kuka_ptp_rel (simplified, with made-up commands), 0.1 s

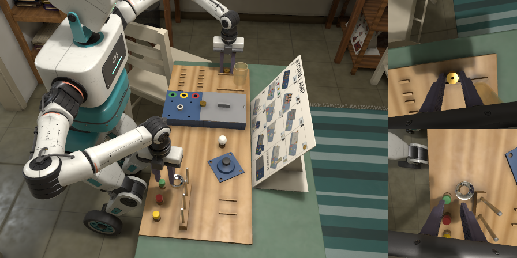R joints 126 66 -125 121 -78 81 142, 380 -300 76, 0 1 -100, 100 -4 0, 37. L joints 111 52 -124 88 104 -74 126, 507 344 26, 0 0 -100, 100 9 0, 34. Torso joints 256. Base. Camera 604 -866 1049, -13 63 -77, 98 19 -2

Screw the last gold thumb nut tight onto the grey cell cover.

R: PTP_REL {A1 -0.22, A2 2.60, A3 0.68, A4 -0.36, A5 -0.86, A6 1.55, A7 -2.30}
L: PTP_REL {A1 0.06, A2 0.01, A3 0.03, A4 -0.08, A5 0.08, A6 -0.11, A7 -0.09}
SET_torso({t1 -1.1})
